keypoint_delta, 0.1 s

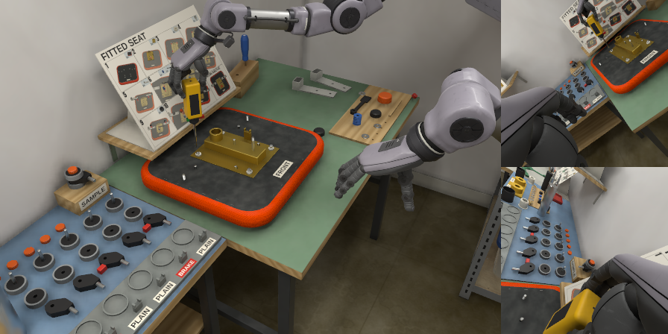R -182 618 1127, -1 100 1, -91 -1 -42, 36, tips 16 19 125, 23 70 125, 5 70 125, -12 43 56, -28 40 50. L 210 568 631, -4 100 -8, 87 0 -49, 96, tips 15 12 123, 26 -105 124, 5 -106 125, -16 -106 122, -40 -102 103. Base. Camera 893, -2 62 79, 100 3 0

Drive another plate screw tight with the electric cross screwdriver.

R498498502487499494516499504t504541485i499480494m500481492r500500500l500500500 L500500500t500500500i500500500m500500500l500500500
